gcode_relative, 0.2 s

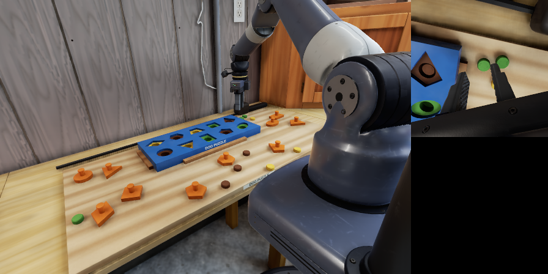R 628 -222 85, 0 1 -100, 50 -87 0, 33. Base. Camera -75 392 372, 78 -47 -42, -54 -84 -6

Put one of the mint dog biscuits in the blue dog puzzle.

G91 G1 X1.5 Y-8.0 Z-1.3 A0.1 B0.1 C8.0 S33.5
